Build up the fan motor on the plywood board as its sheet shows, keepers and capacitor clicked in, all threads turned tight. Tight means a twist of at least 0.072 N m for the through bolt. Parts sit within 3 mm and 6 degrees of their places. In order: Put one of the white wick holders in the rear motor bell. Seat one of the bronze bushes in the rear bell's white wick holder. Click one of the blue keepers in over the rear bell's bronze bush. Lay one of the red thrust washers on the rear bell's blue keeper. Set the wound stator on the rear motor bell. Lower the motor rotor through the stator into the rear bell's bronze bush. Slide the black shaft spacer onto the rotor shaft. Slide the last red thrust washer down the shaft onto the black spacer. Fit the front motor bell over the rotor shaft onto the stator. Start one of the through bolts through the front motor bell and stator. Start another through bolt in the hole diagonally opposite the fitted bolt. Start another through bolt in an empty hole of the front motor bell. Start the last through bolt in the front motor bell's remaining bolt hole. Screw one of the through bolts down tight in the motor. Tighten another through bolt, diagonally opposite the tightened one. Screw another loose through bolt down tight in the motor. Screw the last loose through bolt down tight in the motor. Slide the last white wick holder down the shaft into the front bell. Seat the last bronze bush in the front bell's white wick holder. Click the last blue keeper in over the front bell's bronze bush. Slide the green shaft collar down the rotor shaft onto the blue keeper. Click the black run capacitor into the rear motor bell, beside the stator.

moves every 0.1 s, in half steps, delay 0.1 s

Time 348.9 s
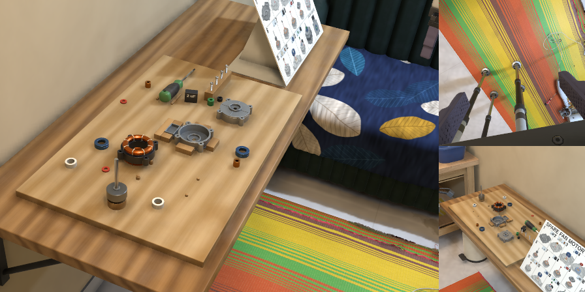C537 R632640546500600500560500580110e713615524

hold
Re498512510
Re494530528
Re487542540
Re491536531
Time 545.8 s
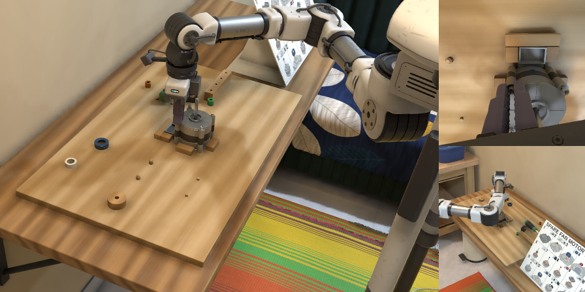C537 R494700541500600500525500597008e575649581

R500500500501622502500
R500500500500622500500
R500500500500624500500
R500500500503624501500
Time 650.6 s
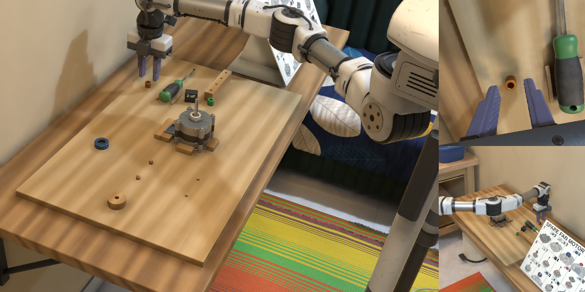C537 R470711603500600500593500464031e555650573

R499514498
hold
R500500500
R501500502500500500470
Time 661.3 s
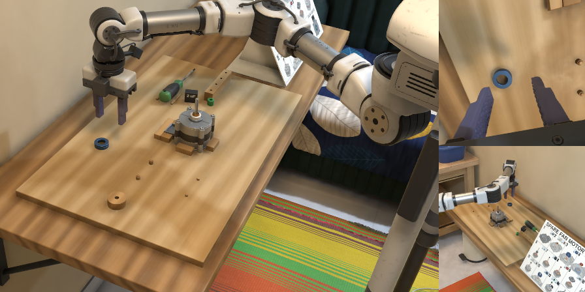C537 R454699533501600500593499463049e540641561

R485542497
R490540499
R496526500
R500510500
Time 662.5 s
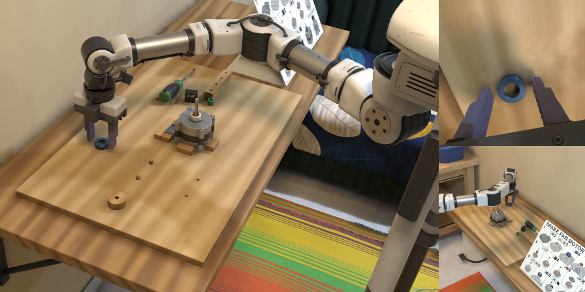C537 R450716532500600500593500463049e537650558

hold
R500500500500498500460
R500500500500498500460
R500500500500500500460
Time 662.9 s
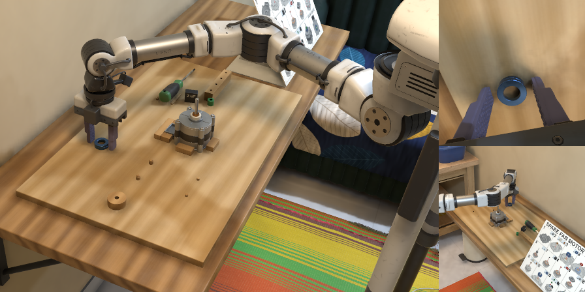C537 R450716532500600500593500464049e537650558

hold
R500500500500500500465
hold
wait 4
R505476501
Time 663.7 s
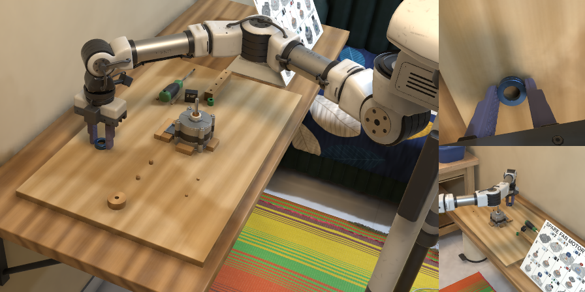C537 R450716532500600500593500464033e537650558

R513452502
R529438506
R546438512
R570434517
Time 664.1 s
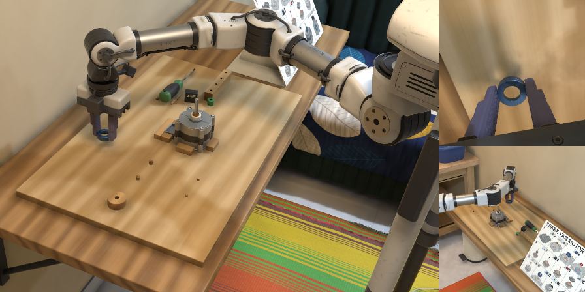C537 R453708533500600500593500464033e540646561

R593430520e578466554
R604424523
R606424524
R606424524
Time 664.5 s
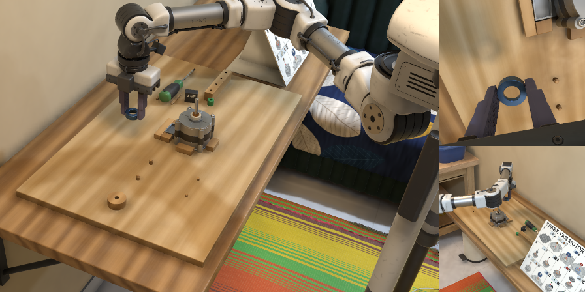C537 R471694537499600500593501464033e555638571

R606426524
R605436525
R599454524
R575488517
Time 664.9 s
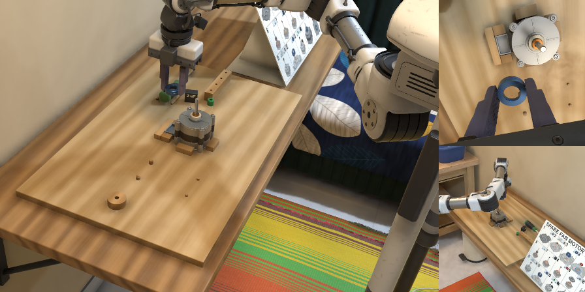C537 R493679543499600501593501464033e576630579

R548520511
R522540506
R508548502
R500550500
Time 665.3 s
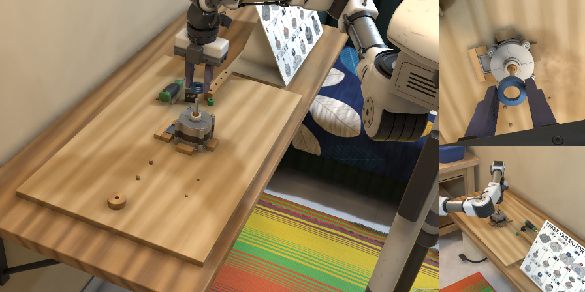C537 R504680545500600500593500464033e587631582

R499550498
R500550500
R500544500
R500526500
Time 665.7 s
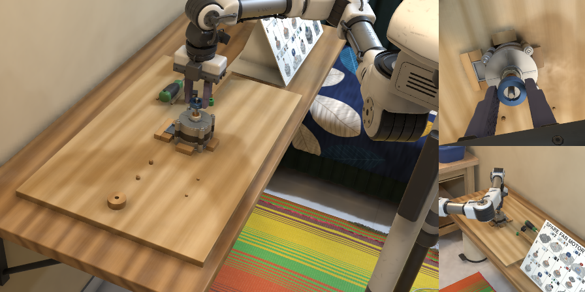C537 R504691545500600500593500464033e587636583

hold
R500500500
hold
R500500500498500501500
R499502503490500503500
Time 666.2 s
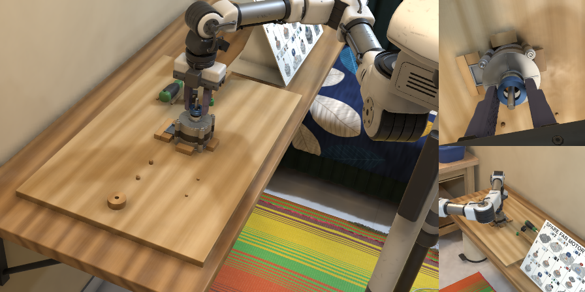C537 R504694545500600500593500464033e587637583

R500504504483500507500
R502506503482500508500
R501506502481500507500
R501506502487500505500
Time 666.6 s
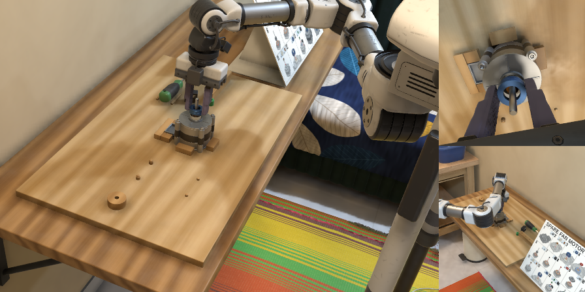C537 R505695546496599491593500464033e591642584

R500506500492500502500
hold
R498502497
R498502497503500501500
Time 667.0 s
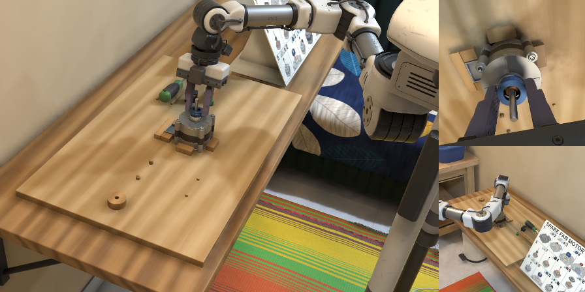C537 R505696546494598484593500464033e594646585

R498502497506500499500
R499500498511500496500
R500500500515500494500
R500502500515500494500
